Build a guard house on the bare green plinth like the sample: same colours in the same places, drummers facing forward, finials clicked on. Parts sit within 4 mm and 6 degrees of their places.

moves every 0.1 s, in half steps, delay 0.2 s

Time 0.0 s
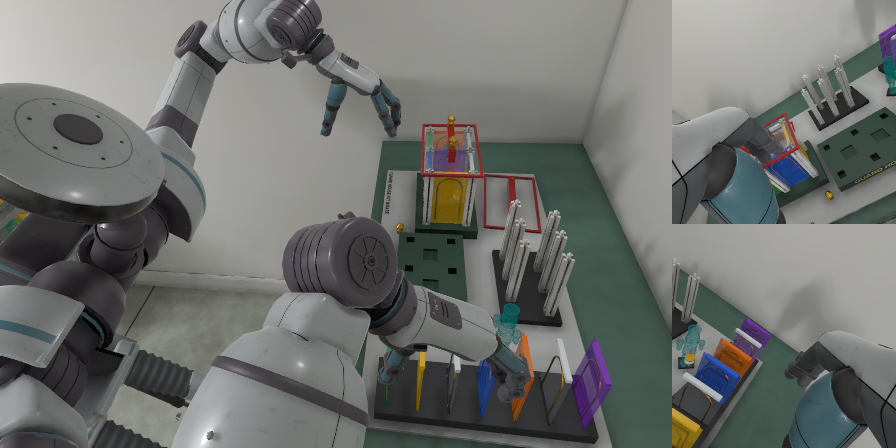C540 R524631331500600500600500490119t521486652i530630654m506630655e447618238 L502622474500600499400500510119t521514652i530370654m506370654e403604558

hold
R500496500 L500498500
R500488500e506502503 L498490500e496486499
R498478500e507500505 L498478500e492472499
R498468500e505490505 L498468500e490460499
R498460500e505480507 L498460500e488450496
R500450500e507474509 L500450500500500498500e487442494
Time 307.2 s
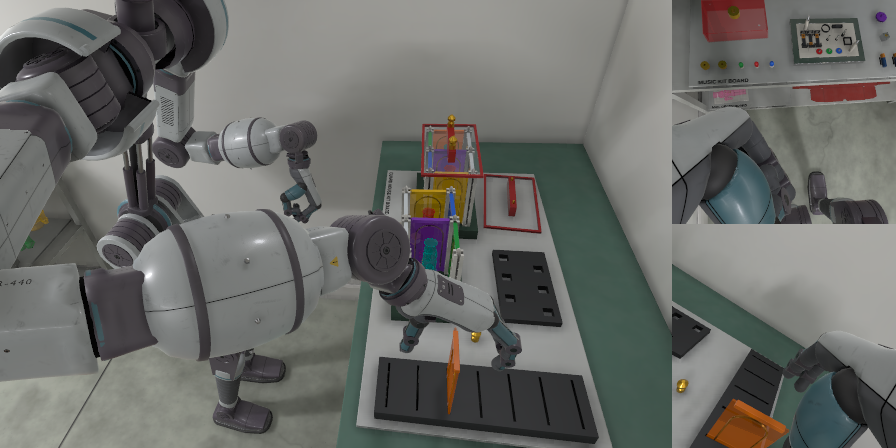C540 R533650353504600500598496481118t521486652i533629654m508622655e403570309 L448713505437566458429429495000t530445600i526440654m508446593e359678568

hold
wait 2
R500498500t500508501i500493501m500496500
Rt500511501i500490501m500493500
R500496500t500512501i500488501m500490500
R500496500t500511500i500490500m500490500
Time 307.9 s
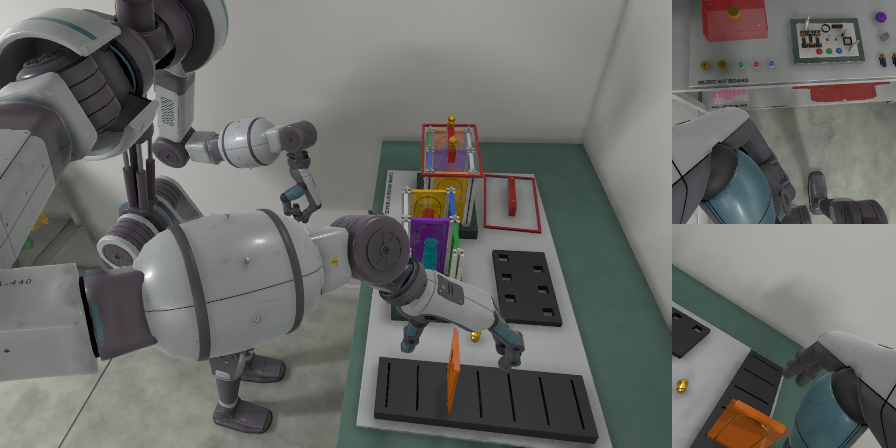C540 R533650353504600500598496481115t522491653i534625654m509628654e403570309 L448713505437566458429429495000t530445600i526440654m508446593e359678568

R500496500t500511500i500490500m500490500
R500496500t500511500i500490500m500489500
Rt500511500i500489500m501489500
R500496500t500511500i500489500m501489500
Rt500511500i500489500m500489500e500492500
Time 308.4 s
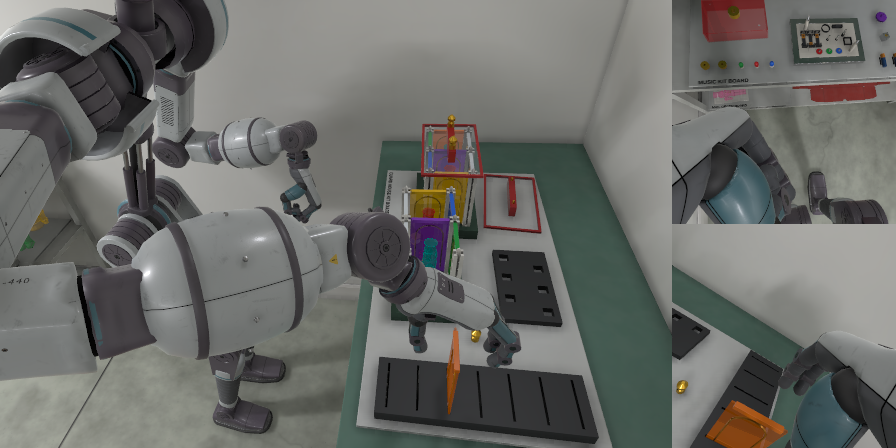C540 R533649353504600500598496481080t522509653i534607655m509611654e403570309 L448713505437566458429429495000t530445600i526440654m508446593e359678568

R500496500t500509500i500489500m500489500
Rt500509500i500489500m500489500
R500498500t500508500i500495500m500489500
Rt500502500i500496500m500495500
R500502500t500502500m500496500
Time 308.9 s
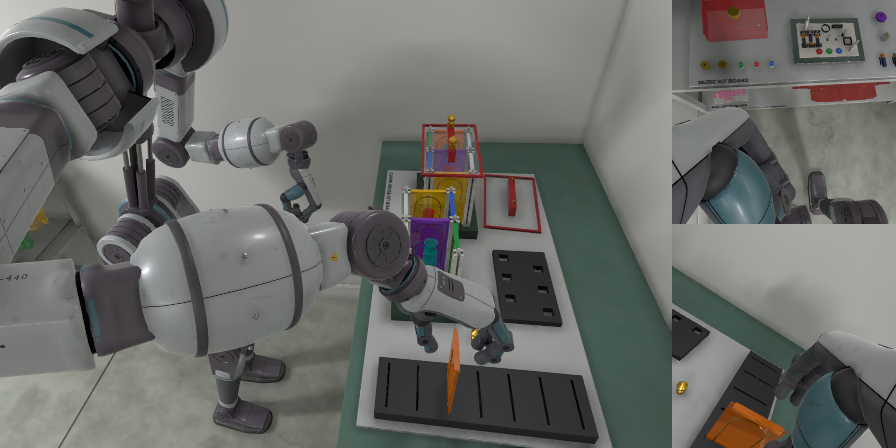C540 R533648353504600500598496481047t522524653i534590655m509593654e403569309 L448713505437566458429429495000t530445600i526440654m508446593e359678568

R500504500t500500499m500499500
R500506500t500508499i500496499m500496499
R502504499t500501500i500499500m500499500
R500506500t500503500i500498500m500498500
R500504500t500498501i500502501m500501501
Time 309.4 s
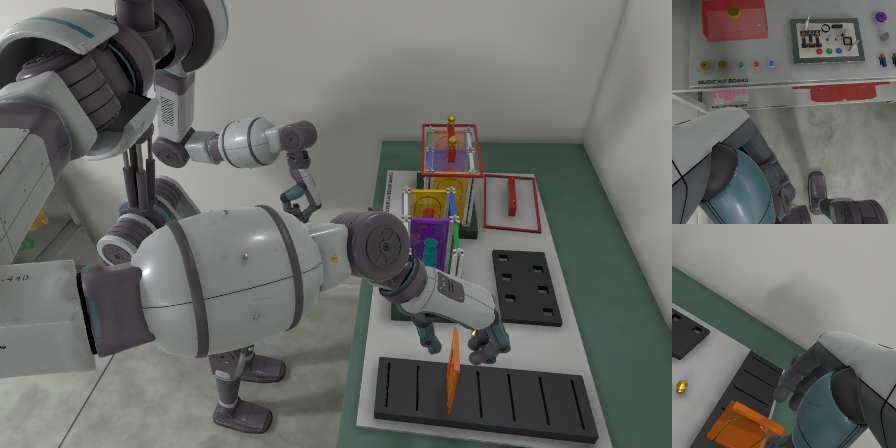C540 R533649353504600500598496481035t522530652i533586654m509587654e403569309 L448713505437566458429429495000t530445600i526440654m508446593e359678568

R500506500
R500504500
R500506500
R500504500
R500504500
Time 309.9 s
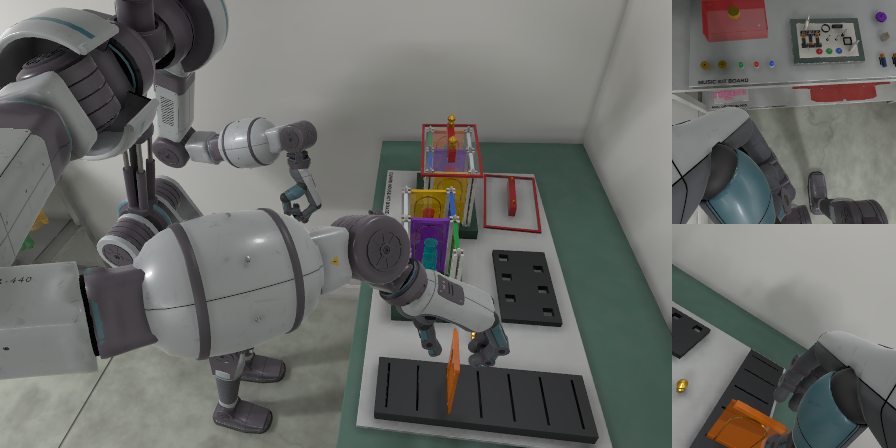C540 R533650353504600500598496481038t522529653i533587655m509587655e404569309 L448713505437566458429429495000t530445600i526440654m508446593e359678568

hold
R500502500
hold
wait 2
R504506509t500505500i500495500m500496500
R506514517t500506500i500493500m500495500
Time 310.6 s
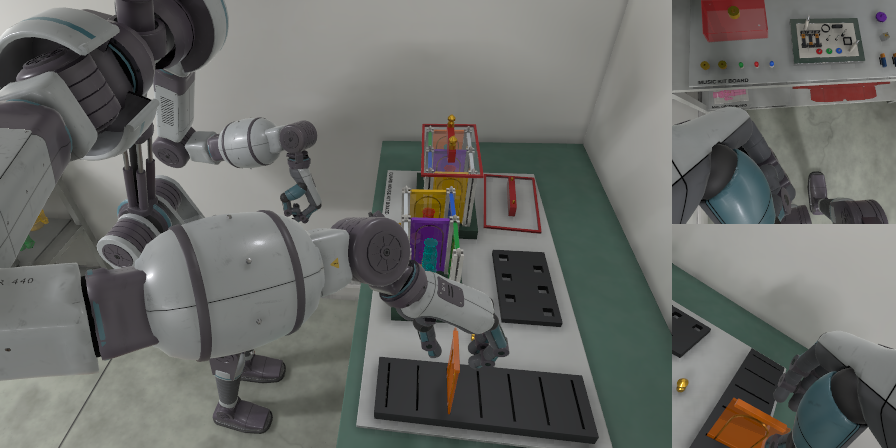C540 R533651353504600500598496481038t522529653i533587655m509587655e404569309 L448713505437566458429429495000t530445600i526440654m508446593e359678568

R509520518499500498500t500506500i500493500m500495500
R510520515t500505500i500493500m500495500
R506522510t500504500i500493500m500495500
R503524507t500505500i500493500m500495500
R501516504t499505500i500493500m500495500
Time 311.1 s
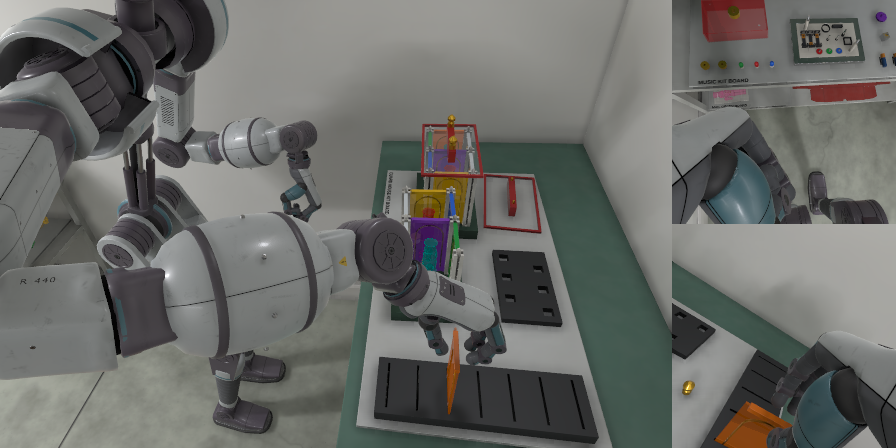C540 R535655357505600499598495481022t522536653i534578655m509580655e407570310 L448713505437566458429429495000t530445600i526440654m508446593e359678568

Rt499505500i500493500m500495500
Rt500505500i500493499m500494500
Rt500505500i500494499m500494500
Rt500501500i500498500m500494500
R500498500i500498499m500494499
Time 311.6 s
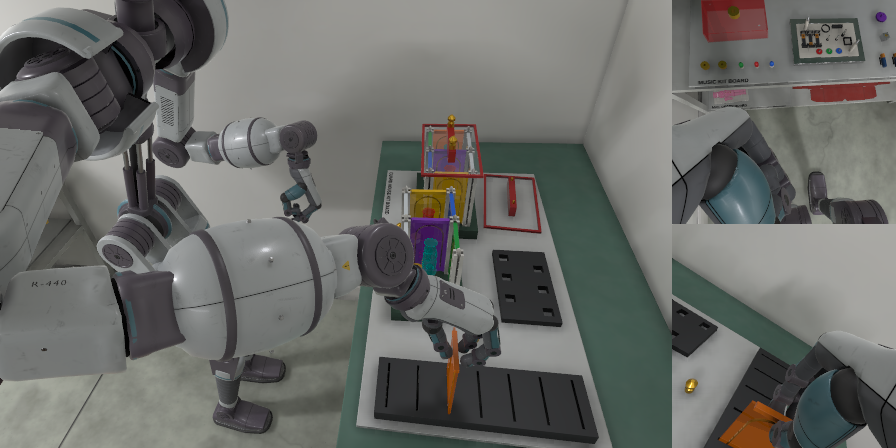C540 R535657357505600499598495481007t521543654i534568655m509572655e409571310 L448713505437566458429429495000t530445600i526440654m508446593e359678568

R500494500t500506499i499496499m500499499
R500478500t501513496i499494498m499497498
R500458500500498500500t502519494i498492497m499495497
R500444500500490500500t502519493i497490496m499493496e484480498
R498440501500482500500t502518494
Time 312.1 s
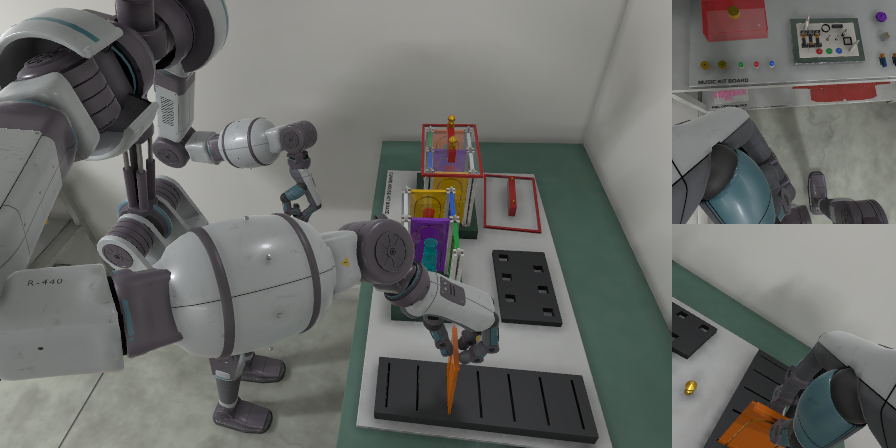C540 R535654357505600499598495481003t521544654i534567655m509569655e408570310 L448713505437566458430429495000t530445600i526440654m508446593e359678568

R499438503500472500500
R500440506500464500500
R501440513502462499500
R500442517503462501500
R499444524500460500500
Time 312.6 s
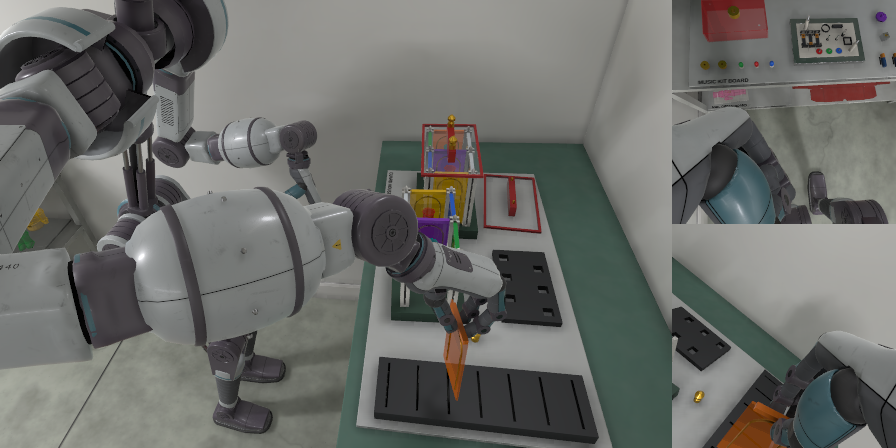C540 R535638358506600500600494504002t521545653i533567655m509569654e403567309 L448713505437566458429429495000t530445600i526440654m508446593e359678568

R500446528500460500500
R498450535502462499500
R498454539503462501500e519484504
R498460546501460502500e526482505
R500462549501460502500e533484507
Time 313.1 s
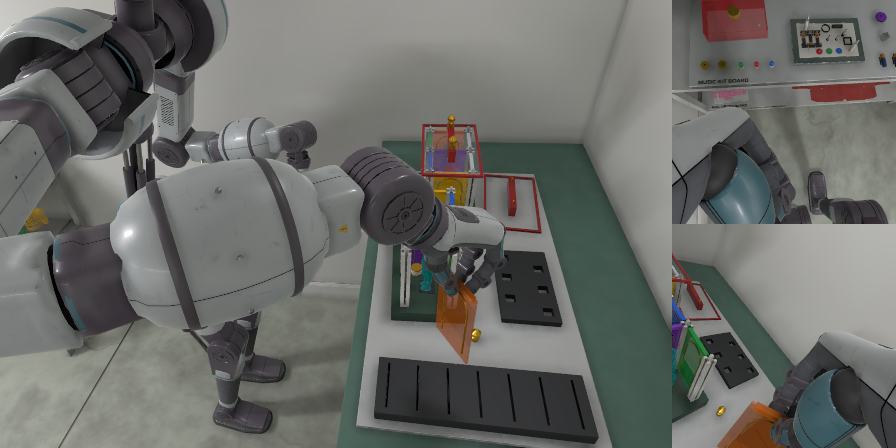C540 R535624366506600502592494538002t521545653i533567655m509569654e403564309 L448713505437566458429429495000t530445600i526440654m508446593e359678568

R499466552502462499500e531486507
R497474555503462501500
R498474556503460501500
R498478556501460502500
R498478556500462500500
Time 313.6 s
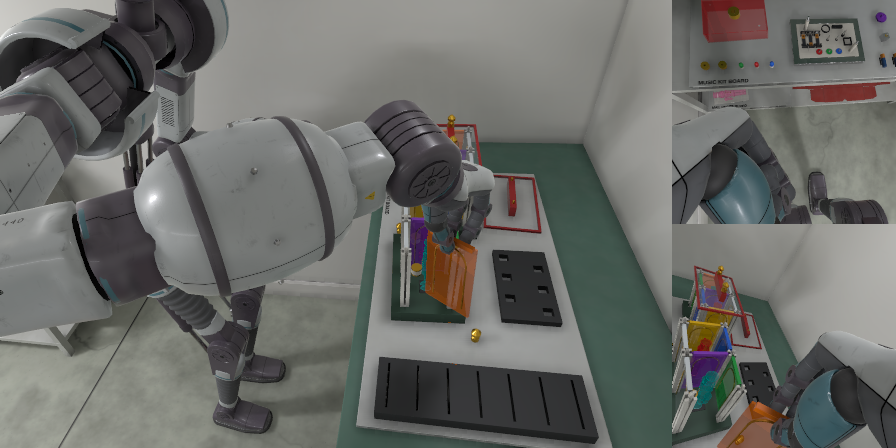C540 R534615379505600505573493568002t521545653i533567655m509569654e410560311 L448713505437566458429429495000t530445600i526440654m508446593e359678568

R498476556503462501500
R498476556503460501500e550484517
R498476556501460502500e552486519
R498476556500462500500e553488520
R497484555501462502500e555494522
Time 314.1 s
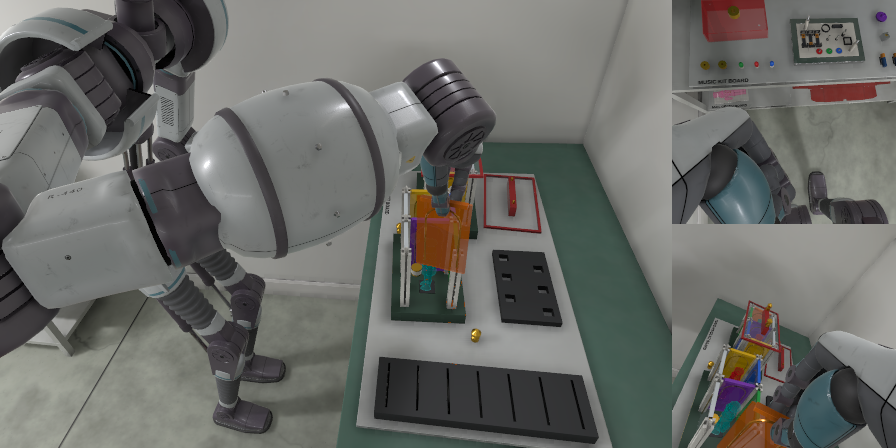C540 R533609394503600507544493590002t521545653i533567655m509569654e422558315 L448713505437566458429429495000t530445600i526440654m508446593e359678568

R500492545503466501500
R500514532501472502500
R500514517
R500504504500496500500
hold
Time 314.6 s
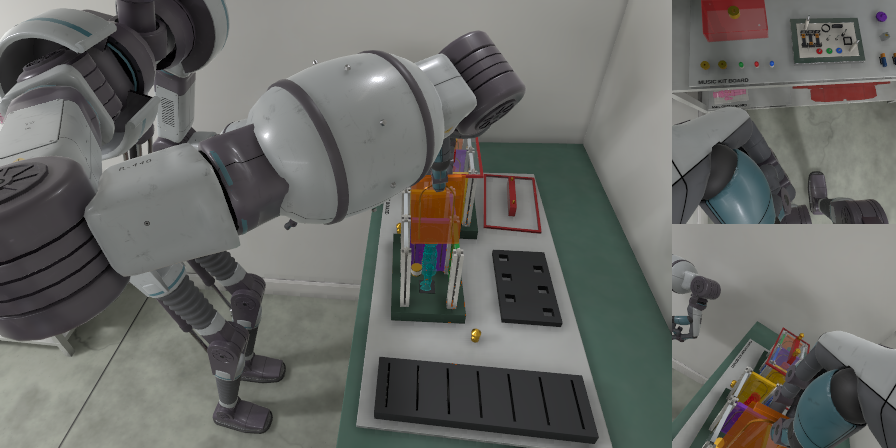C540 R533608406500600508515492599002t521545653i533567655m509569654e435557320 L448713505437566458429429495000t530445600i526440654m508446593e359679568

hold
hold
hold
hold
hold
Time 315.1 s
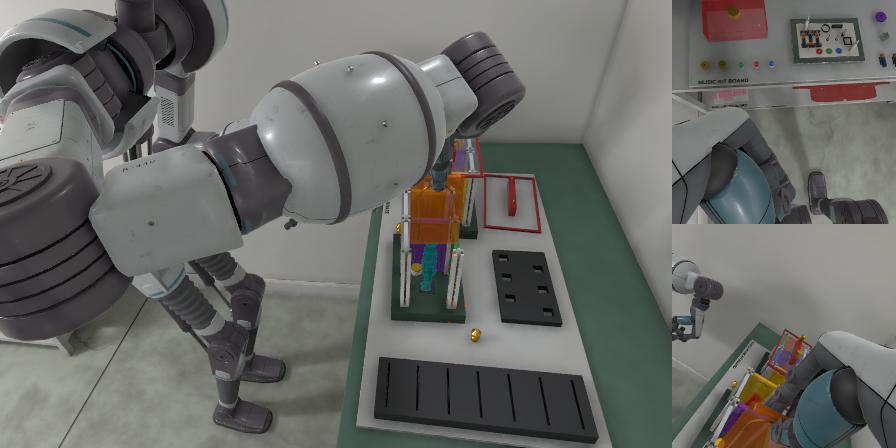C540 R533608406500600508515492599002t521545653i533567655m509569654e436557320 L448713505437566458429429495000t530445600i526440654m508446593e359679568

R500500500501500502500
hold
R502502499499502503500
R502502499497502503500
R502504499
R502506499
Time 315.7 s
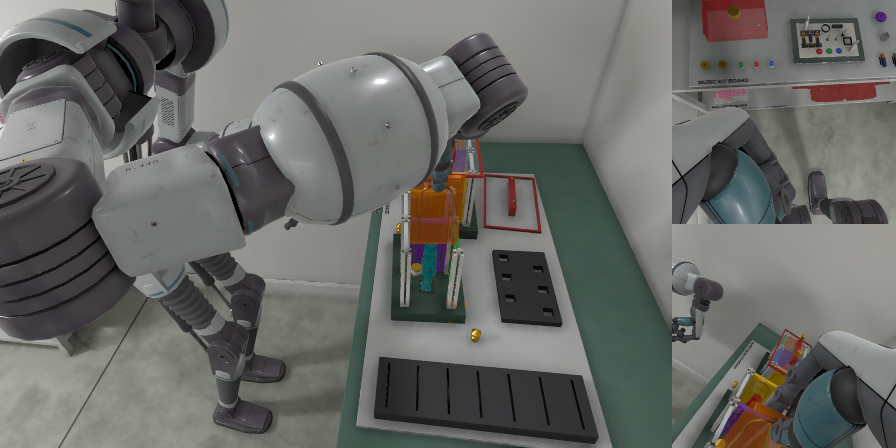C540 R533608406499600508516493598002t521545653i533567655m509569654e437558320 L448713505437566458429429495000t530445600i526440654m508446593e359679568

R500510500
R500512500
R499512498
R500512500
R500512500
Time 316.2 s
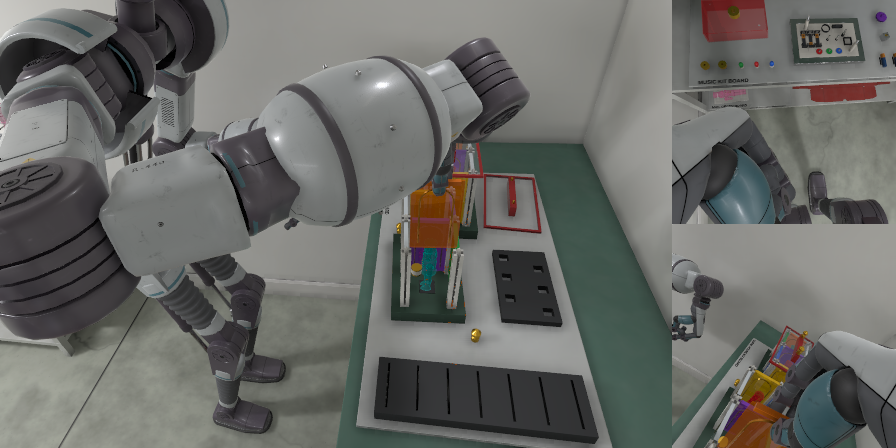C540 R533610406498600507516494598002t521545653i533567655m509569654e437558320 L448713505437566458429429495000t530445600i526440654m508446593e359679568

R500512500
R500510500
R500510500e500500500
R500512500e501494502
R500510500e500498500
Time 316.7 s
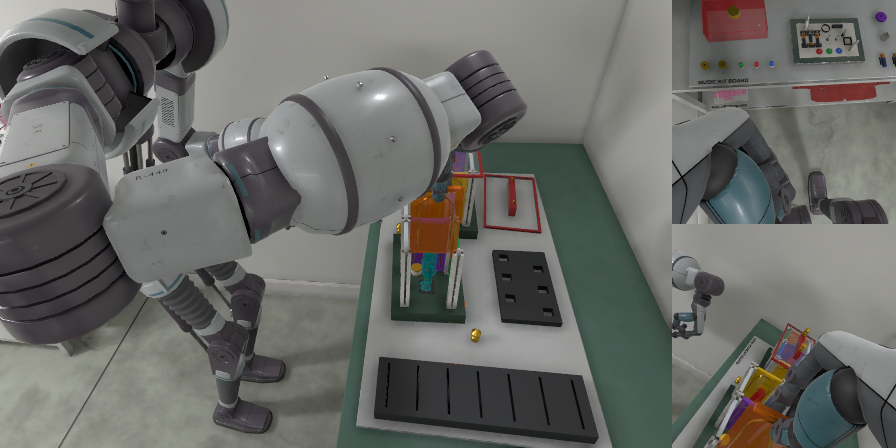C540 R533613406498600507516494598002t521545653i533567655m509569654e437559320 L448713505437566458429429495000t530445600i526440654m508446593e359679568

R500506500
hold
R500498500
hold
hold
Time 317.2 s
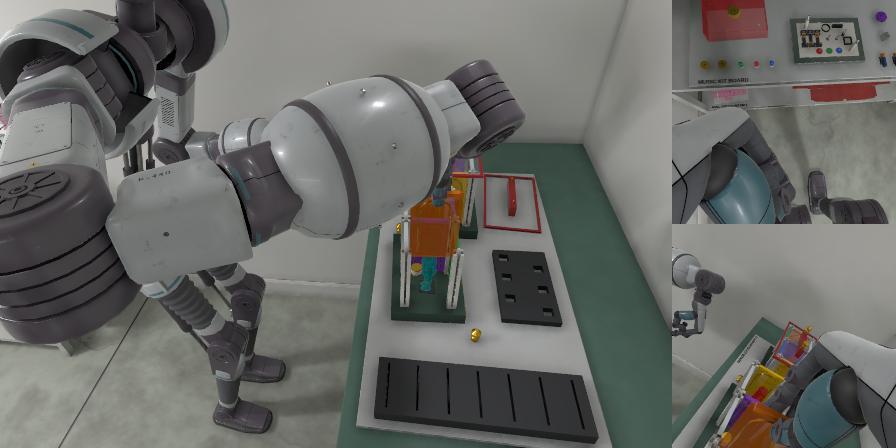C540 R533615406498600507516494598002t521545653i533567655m509569654e437559320 L448713505437566458429429495000t530445600i526440654m508446593e359679568

hold
R500520500
R500542500t501517495i498489496m500494498
R500558500501500502500
R502558499e502520499
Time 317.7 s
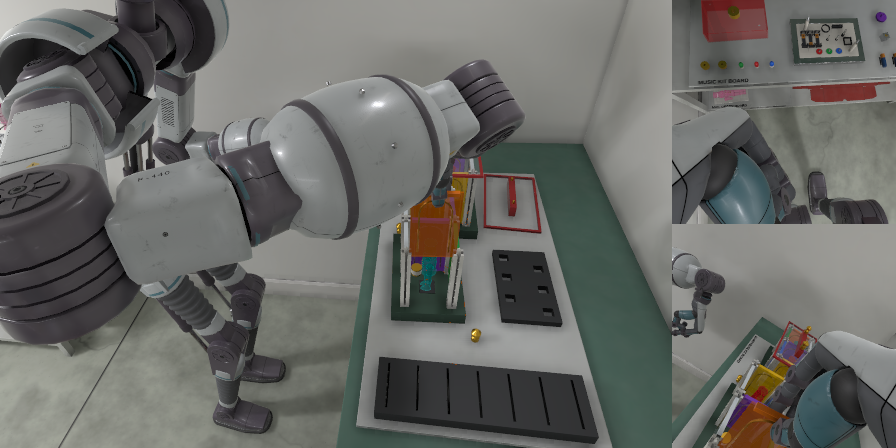C540 R533617406498600507516494598002t521545653i533567655m509569654e437560320 L448713505437566458429429495000t530445600i526440654m508446593e359679568

R500562500e503514501
R500562500
R498562501
R500564500
R500560500
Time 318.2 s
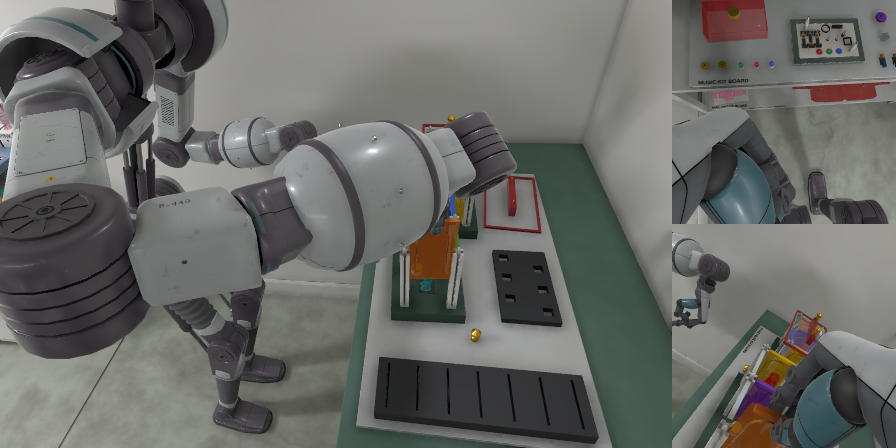C540 R533632406497600507516494598002t520545654i534566655m509569655e439565320 L448713505437566458429429495000t530445600i526440654m508446593e359678568

R500558500e504518500
R500544500e505510502
R500528500
R500516500
R498518501t503517494m499493497
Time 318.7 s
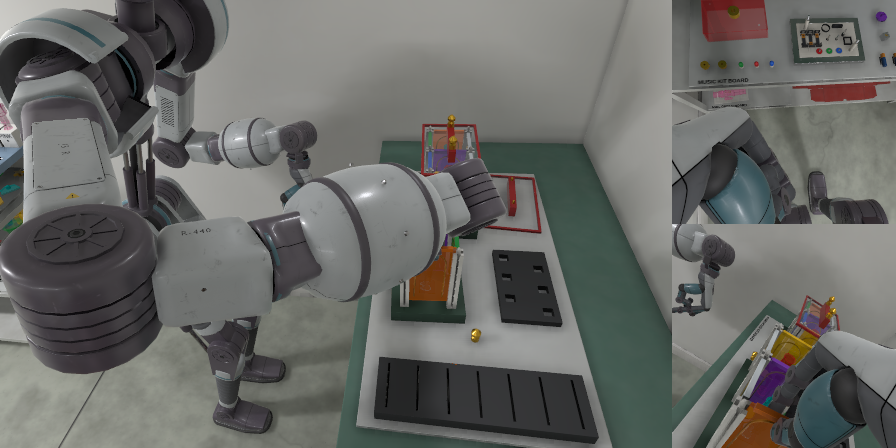C540 R533648406497600507516494598002t520545654i534566655m509569655e440571321 L448713505437565458430429495000t530445600i526440654m508446593e359678568

hold
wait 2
Rt501509498i499495498m500497499
Rt500500501i500500501m501500500
Rt500499500i500501500m500501500
R500502500
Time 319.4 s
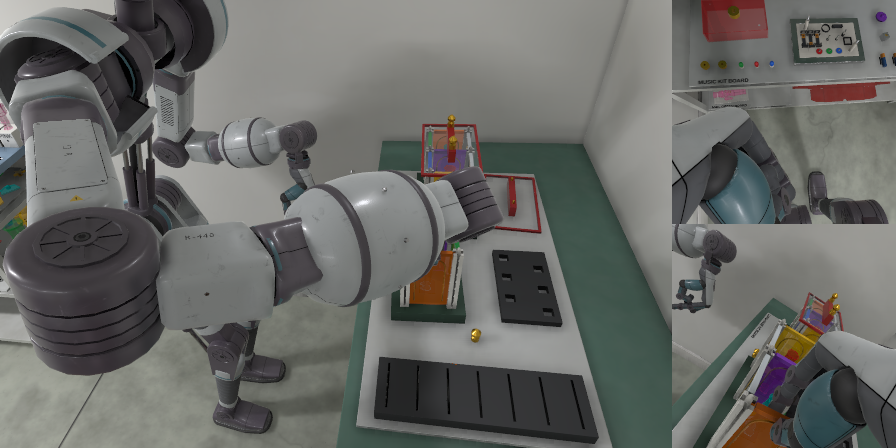C540 R533650406498600507516494598003t521544654i534567655m509569655e440572321 L448713505437566458429429495000t530445600i526440654m508446593e359678568

R500498500t500500499i500501499m499501500
R500492500t500499500i500502500m500502500
R500476500t500496500i500506500m500505500
R500458500500502500500t501493500i499512500m500508500
R505444507498510501500t501491500i500513500m500510500e497470499
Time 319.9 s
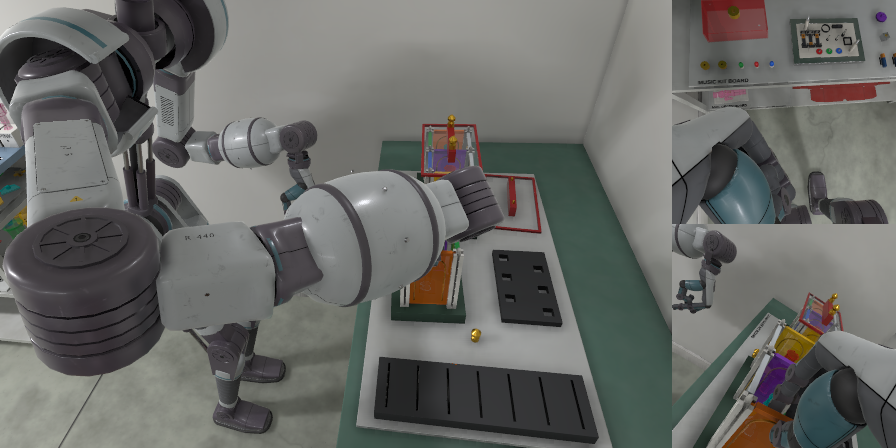C540 R533650406498600507516494598008t520542654i534569655m509571655e440572321 L448713505437566458429429495000t530445600i526440654m508446593e359678568

R512442515497518503500t501490500i500511500m500510500e503464503
R530458533496524506500t500490500i500509500m500510500e525466514
R545478551496528506500t500491499i500509499m500510499e544472526
R554498563496530506500m500507500e559476535
R559502563496530506500t500498500e561472541
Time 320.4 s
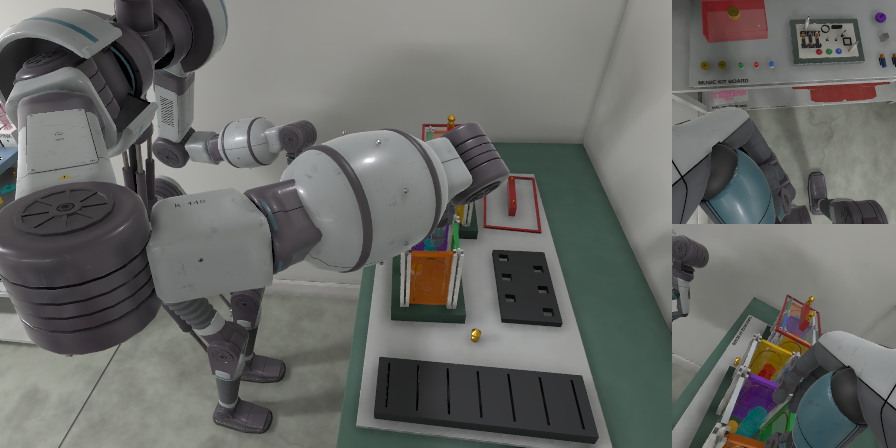C540 R537637410496600505530497595038t521528654i534586655m509586655e441565322 L448713505437566458429429495000t530445600i526440654m508446593e359678568

R557508564496530506500e562474545
R555506565498530505500e561472547
R554506563498530505500
R554506563498530505500
R557506564498530505500e559468559
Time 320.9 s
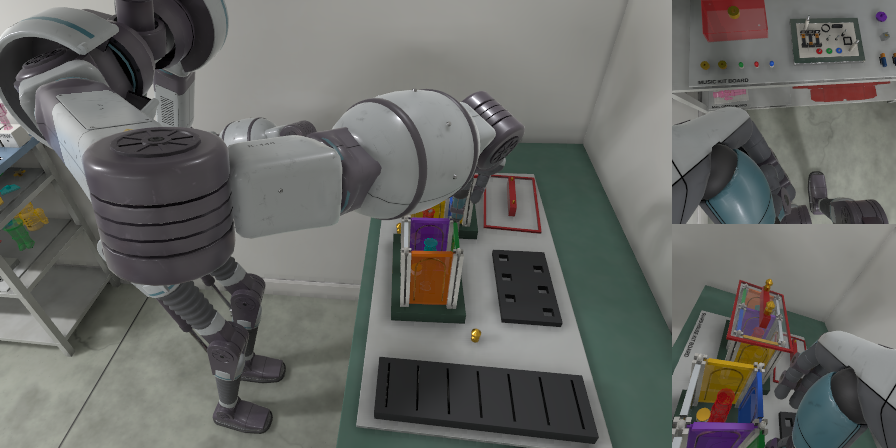C540 R552638427490599504555503583046t521525653i534591654m509592655e458558333 L448713505437566458430429495000t530445600i526440654m508446593e359678568

R557506564498530505500e559466563
R556508562498530505500e558468568
R556508562498530505500e555472571
R556506562500532504500e555474575
R556506562500532506500e551476577
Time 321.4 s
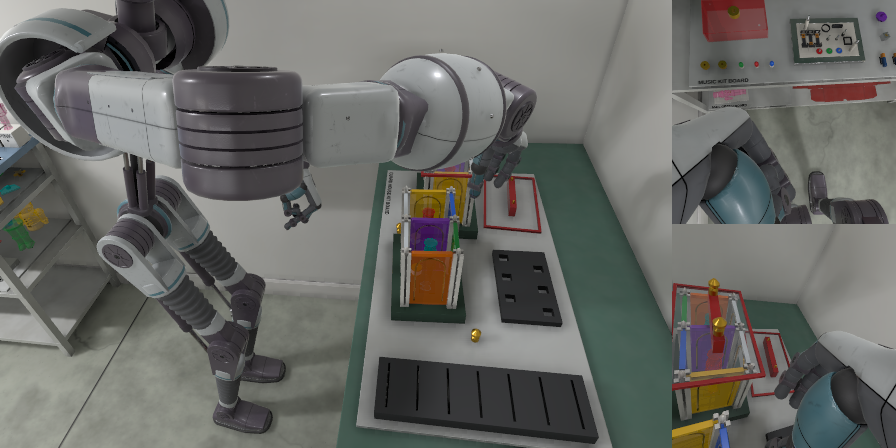C540 R566640444484599505575509565046t521525653i534591654m509592655e474551349 L448713505437566458429429495000t530445600i526440654m508446593e359679568

R556510562500530506500e550482579
R556506562500530506500e546484581
R556506562500530506500e542486582
R553508561502530506500
R553512561502530506500
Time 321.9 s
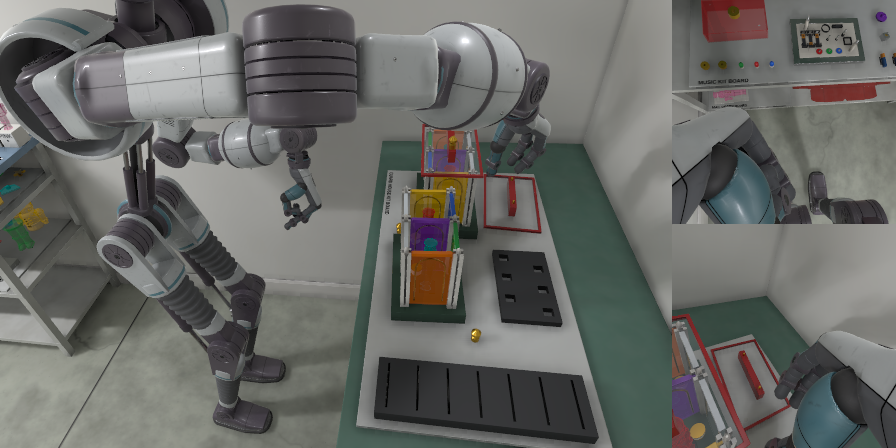C540 R581641460479597511589515542046t521525653i534591654m509592655e487546369 L448713505437566459429429495000t530445600i526440654m508446593e359678568

R555514560501532504500
R553526559502532506500e534528577
R549538554502530506500e530554561
R541556544504530505500e528568551
R533568535504530505500e523570543
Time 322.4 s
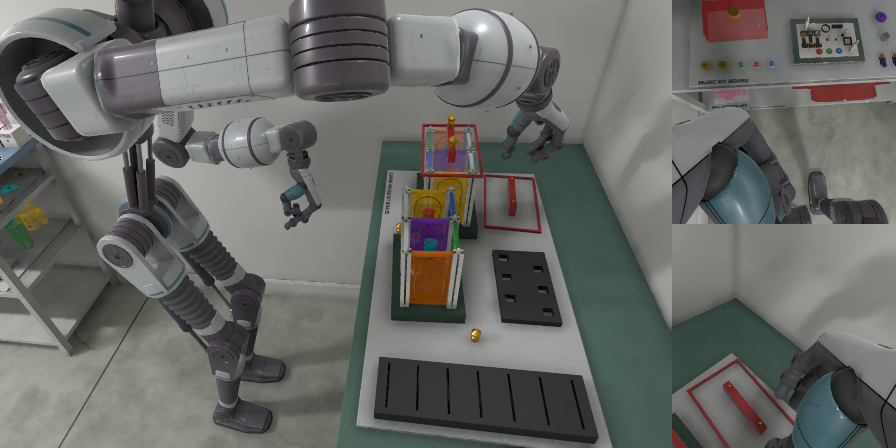C540 R595645476476595519596521516046t521525653i534591654m509592655e497548390 L448713505437566458429429495000t530445600i526440654m508446593e359678568

R524574523504530505500e517568534
R514582514504530505500
R505586507503530503500
R501586502505528502500e504560509
R500578500503520501500e500562504
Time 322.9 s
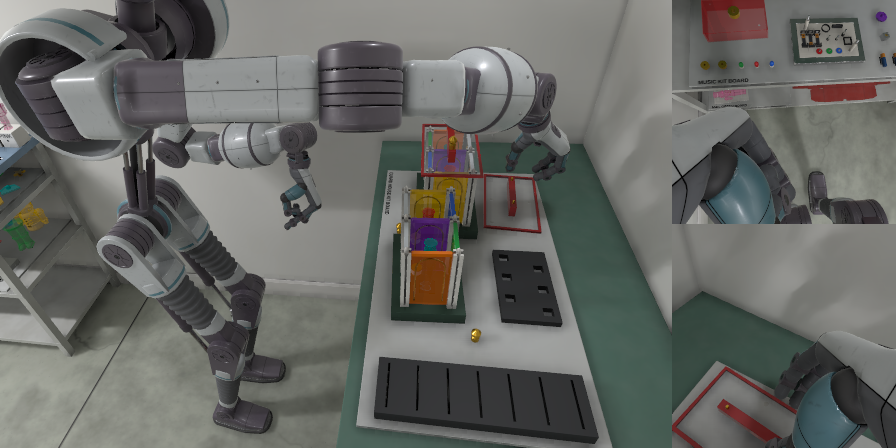C540 R601664483477593529596527491046t521525653i534591654m509592655e503566401 L448713505437566458429429495000t530445600i526440654m508446593e359679568

R499566496e500548506
R500532500e500520506
R500514500500500500500e499508503
R500500500
hold
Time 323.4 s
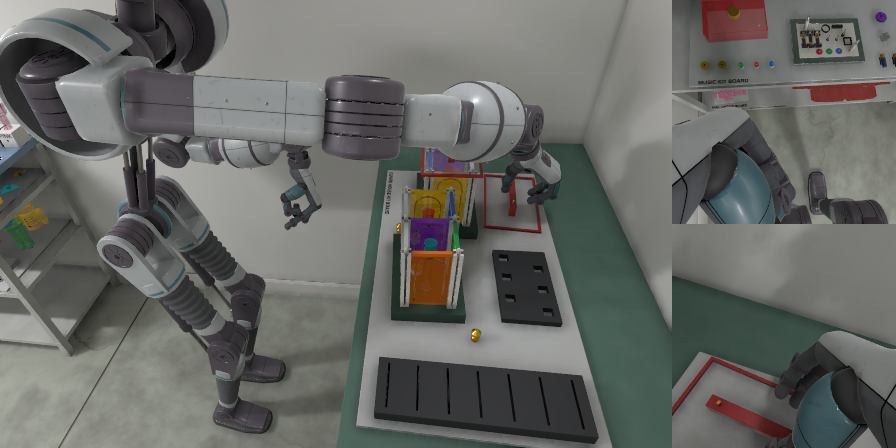C540 R602679484480592533594528480046t521525653i534591654m509592655e503578404 L448713505437566458429429495000t530445600i526440654m508446593e359678568

hold
hold
R503504514t500505500i500497500m500496500
R504510528t500507500i500496500m500495500
R503522535i500496500m500495500
R499530530t500505500i500496500m500495500
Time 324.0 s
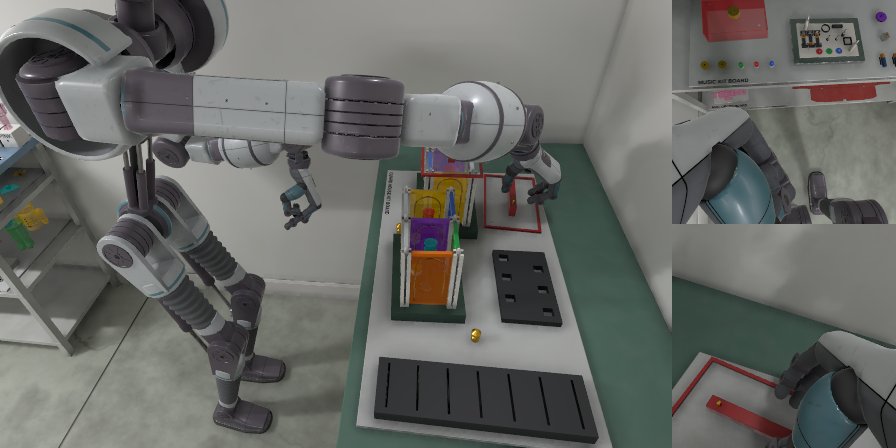C540 R602679484480592533594528480045t521526653i534591654m509591655e503579405 L448713505437566458429429495000t530445600i526440654m508446593e359678568

R495532521t500505500i500496500m500495500
R493530516i500496500m500495500e501512515
R494520507t500504500i500496500m500494500e502506510
R498508501t500505500i500496500m500495500
R500502500i500496500m500496500
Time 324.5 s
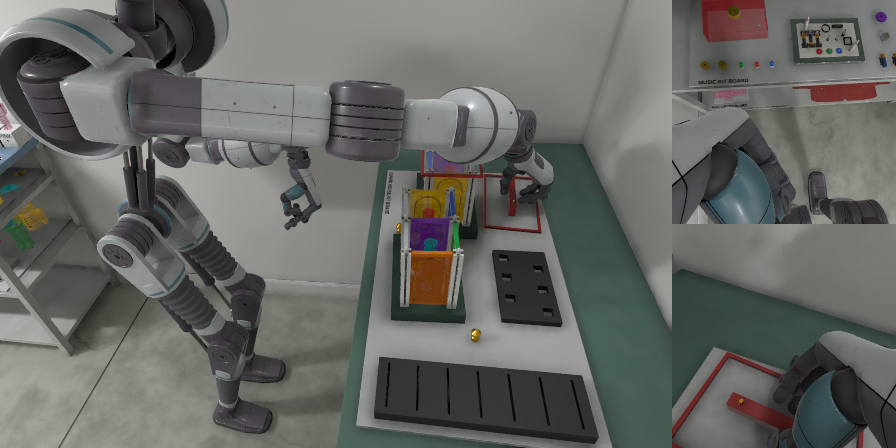C540 R601686491480592533594528480028t521535654i534584654m509582655e504584411 L448713505437566458429429495000t530445600i526440654m508446593e359678568

Rt500505500i500496500m500495500
Rt500505500i500495500m500495500
R500500500t500500499i500495500m500501500
R500496500t500500499i500495500
R500480500i500495500
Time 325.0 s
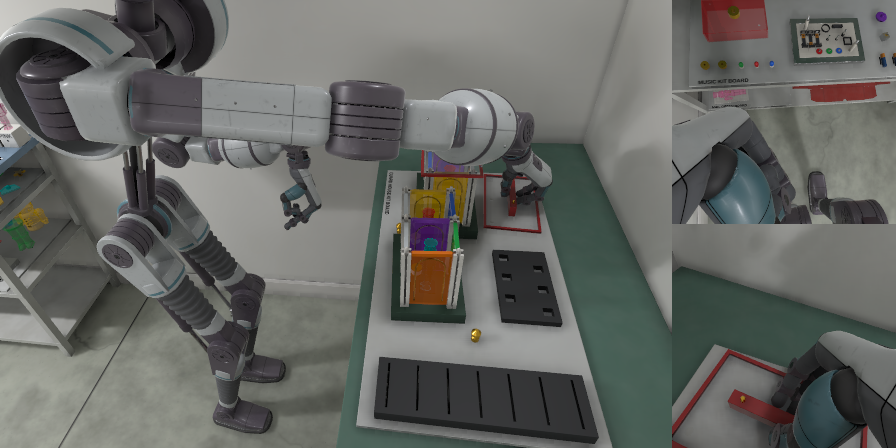C540 R601687492480592533594528480016t522539654i534578654m509575655e504584412 L448713505437566458429429495000t530445600i526440654m508446593e359678568

R500458500t500506499i499499499m500497499
R500434500t501517495i498494497m499492497e501454485
R497418499t502525491i498491496m499488495e500444483
R500402500t503523491i498490496m499490495e497438480
R500392500499500498500t499488504i501506502m501505503e495436481
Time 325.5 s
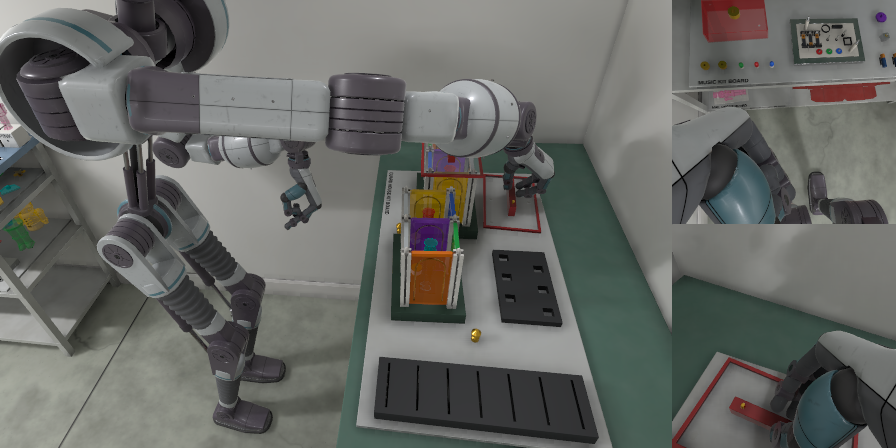C540 R601679492480592533594528480006t522545652i533572653m509573653e504579410 L448713505437566458430429495000t530445600i526440654m508446593e359678568

R500392500499498498500t499489505i501502502m501503504e493434481
R498388501499498498500t499492504m501501503e491432482
R492392497499498498500t500500502i501498501m500497501e489434476
R487390488499498496500t500503500i500496500m500495500e483432468
R474396471499498496500t500504500i500496500m500495500e475430452
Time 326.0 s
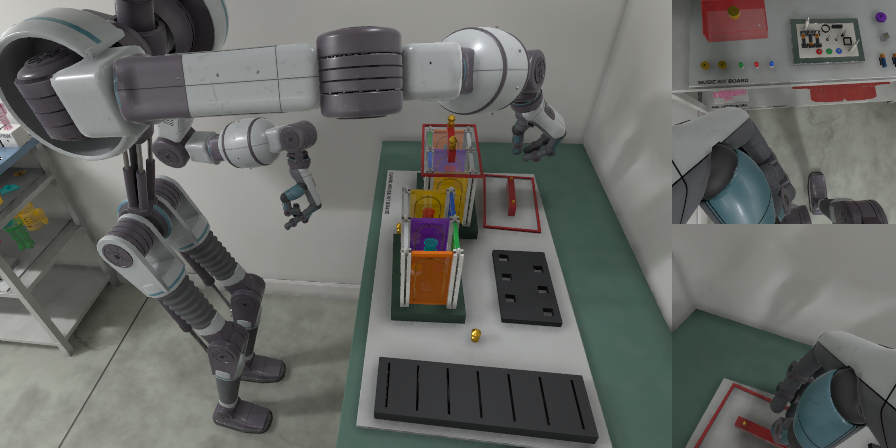C540 R601652492482593533595526480004t521546653i533571654m509570654e503561404 L448713505437565458430429495000t530445600i526440654m508446593e359678568

R456408459499498496500t500504500i500495500e469432435
R442432443499498496500t501506498i499497499m499497498e460440419
R431450432499498498500t502517494i498492497m499492496e452448409
R426462425499498498500t503526489i497488495m498487494e446454405
R423476422499496498500t502519493i498491497m499490496e445464407
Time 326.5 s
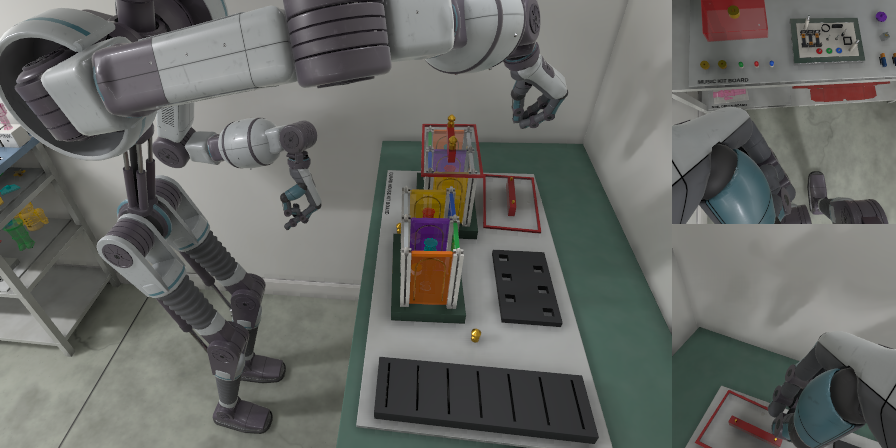C540 R592627483486594531596521481000t522551653i534565654m509565654e496543390 L448713505437565458430429495000t530445600i526440654m508446593e359678568

R421484423499496498500t501511496i499495498m500495497e441472407
R421476423499498498500t500503498i500499499m501499499e433470408
R421480421499498498500t500499500i500501500m500501500e432480412
R421482421499498498500e428486414
R421482421499498498500e424486418
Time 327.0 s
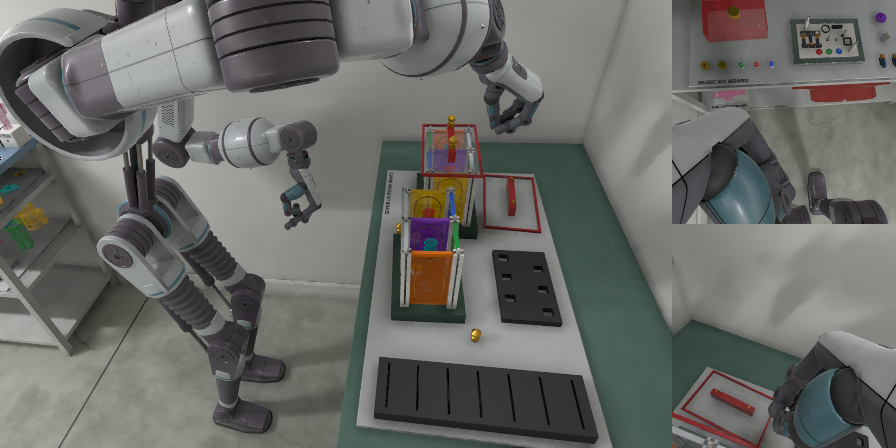C540 R572619464489595531597517483000t522553652i534565654m509563654e480533365 L448713505437565458429429495000t530445600i526440654m508446593e359678568

R421482421499498498500
R421484423499498498500i500499500
R421494423497498499500e415508423
R426518425497496499500e420518430
R433544431499496498500e429534437
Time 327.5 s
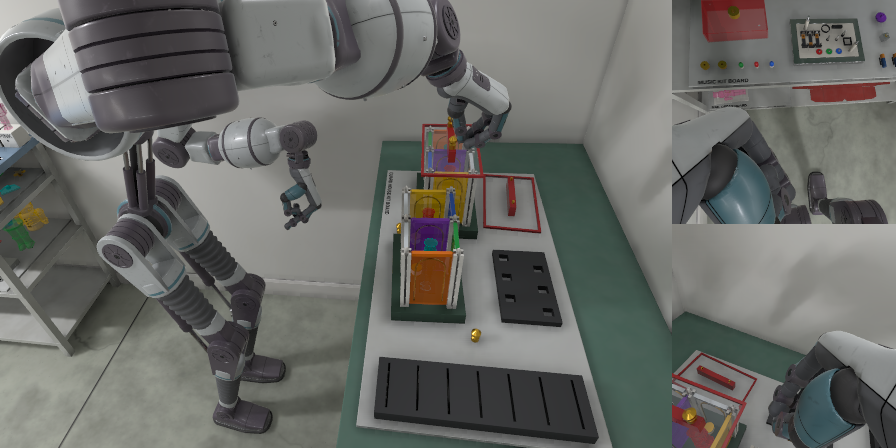C540 R551614443493595530598513484000t522552652i533566654m509564654e459530343 L448713505437565458429429495000t530445600i526440654m508446593e359678568

R451576450499498498500e458542456
R471592470499498498500
R487586488499498498500m500499500
R497562497t500502500
R500534500
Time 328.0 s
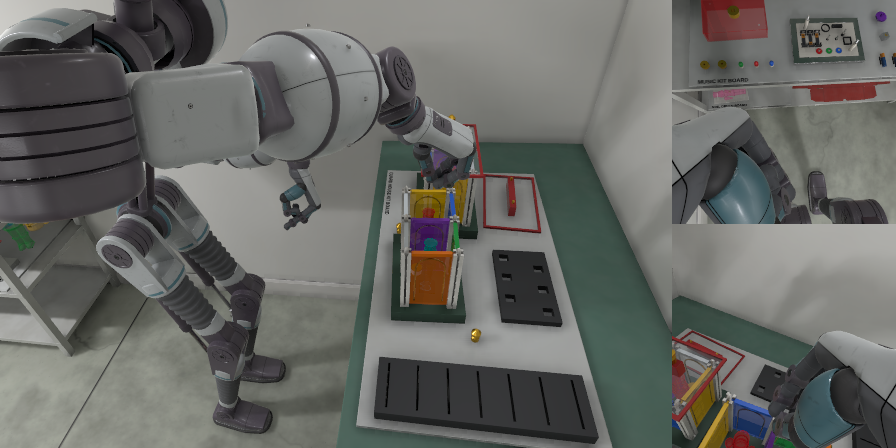C540 R536627428495596529599510486000t522552652i534566654m509564654e444539329 L448713505437566458430429495000t530445600i526440654m508446593e359678568

hold
hold
Ri500498499
Rt499502499
R507496506t499499500i500501500m500502500e507488508
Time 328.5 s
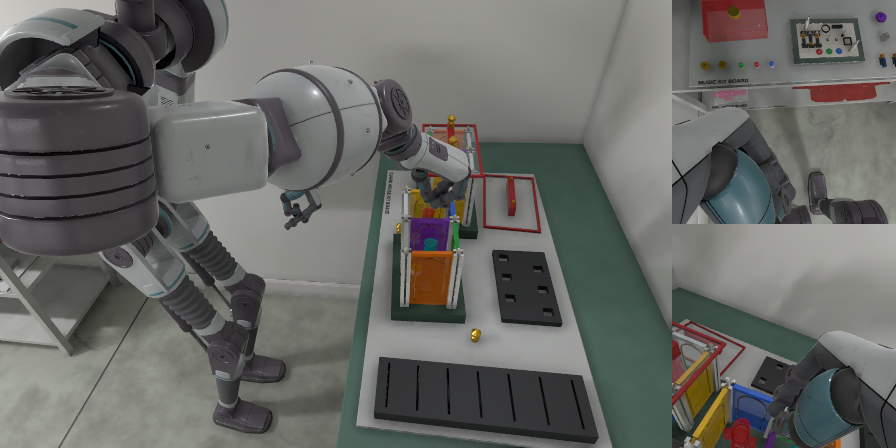C540 R536635428495596529599509486000t522552653i534566654m509564654e446544328 L448713505437566458429429495000t530445600i526440654m508446593e359678568

R519486516498500501500t499488501i500511501m501512501
R540486536496502501500t500480501i500515501m500519501
R562500555497502503500t500475500i500523501m500522500
R578510569498502505500i500517500m500516500e591488574
R586514572497502503500e592488585
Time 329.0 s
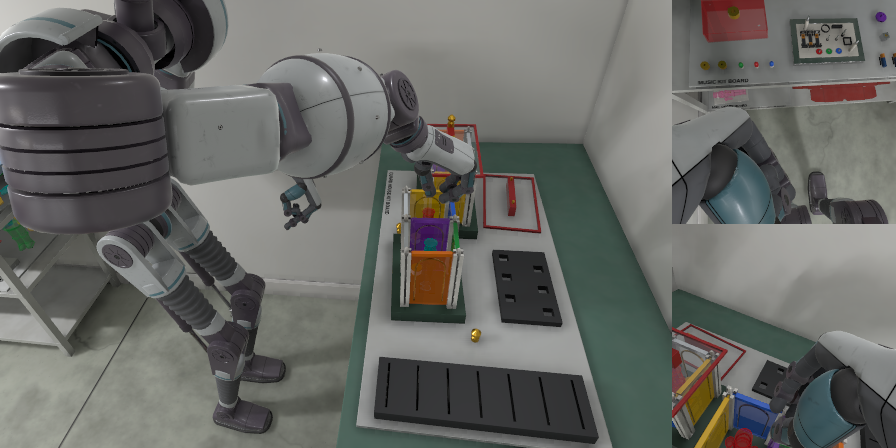C540 R540633431495596528599509486012t521542654i534575655m509575655e451541332 L448713505437566458429429495000t530445600i526440654m508446593e359678568

R584512575496502501500t500497500m500504500e590496590
R582512574497502503500e583504588
R581512572497504503500e577508588
R583510571496504501500e571512591
R584512573496502501500e565516591
